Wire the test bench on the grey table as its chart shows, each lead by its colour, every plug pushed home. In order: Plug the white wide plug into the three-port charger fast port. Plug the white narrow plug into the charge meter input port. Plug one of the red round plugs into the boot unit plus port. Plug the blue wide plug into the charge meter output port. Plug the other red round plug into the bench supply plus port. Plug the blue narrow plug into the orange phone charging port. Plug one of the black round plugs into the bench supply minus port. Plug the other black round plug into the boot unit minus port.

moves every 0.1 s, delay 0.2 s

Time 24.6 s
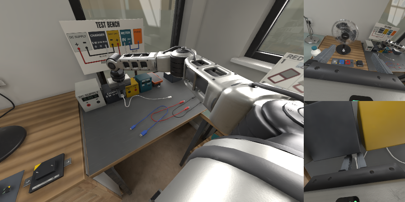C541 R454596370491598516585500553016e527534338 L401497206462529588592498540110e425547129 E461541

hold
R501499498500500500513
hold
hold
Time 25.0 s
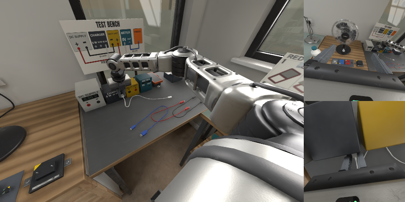C541 R454596370490598516585500552017e528534338 L401497206462529588592498540110e425547129 E461541

hold
R500499500
R500494499
R501488498
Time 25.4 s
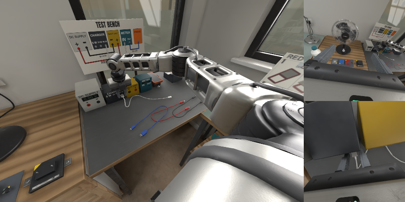C541 R455596370490598516585500552029e528533338 L401497206463529588592498540110e425547129 E461541

R504480497500502500500
R508475497500505500496e509486501
R516481500501512500500e516487501
R526492503501520501500e522491502
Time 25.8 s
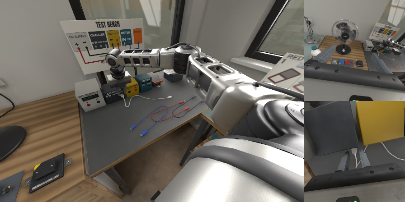C541 R456588369491598517587500549025e530530339 L401497206462529588592498540110e425547129 E461541

R535499505502526501500e528496502
R540500506502529501500
R541502506502529500500
R541502506502530500500
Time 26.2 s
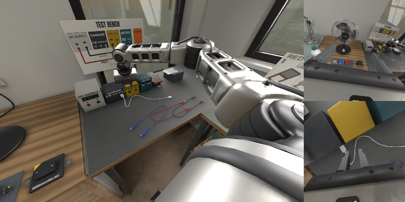C541 R472586371497597523599500511025e541527339 L401497206463529588592498540110e425547129 E461541

R542502506503530499500
R543501506503530499500
R542501506502530499500
R542501506502530499500e520497496
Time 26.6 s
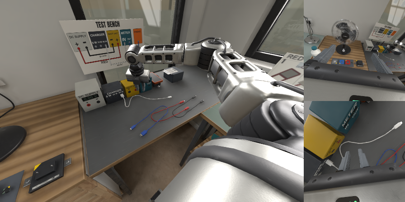C541 R488586373507596525596500472025e553528338 L401497206463529588592498540110e425547129 E461541

R542502505502530498500
R542501504502530498500
R542502504502529498500
R541502504502529498500
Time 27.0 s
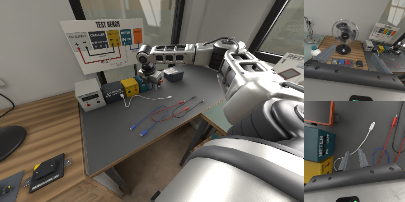C541 R506587375520595522574500433025e562528337 L401497206463529588592498540110e425547129 E461541

R536507503501529498500
R530512503501528498500
R521517503501521498500
R513519502501514498500
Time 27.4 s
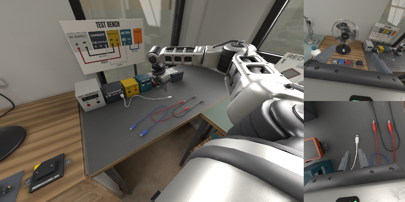C541 R522590377530594513540500408025e568530335 L401497206462529588592498540110e425547129 E461541

R507515501500507499500
R503509501
hold
hold
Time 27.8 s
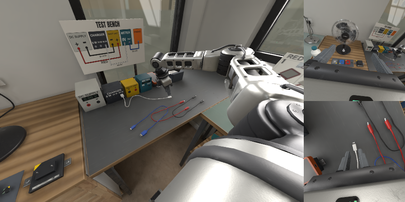C541 R526596378533594509527500404025e568532335 L401497206462529588592498540110e425547129 E461541

hold
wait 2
R501502500
R502504500500499500500
R504509500
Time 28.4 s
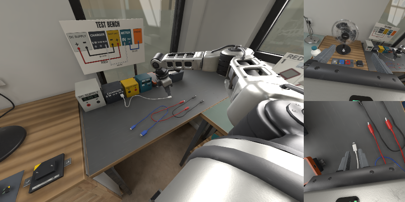C541 R526596378533594510528500404025e568532335 L401497206462529588592498540110e425547129 E461541

R505514501500499500500
R506516501
R506515501e501501500
R504510500
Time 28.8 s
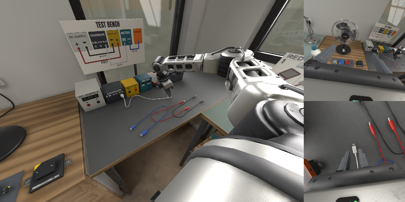C541 R528602378533594510529500404025e569534334 L401497206462529588592498540110e425547129 E461541

R502505501
R501503500
hold
hold
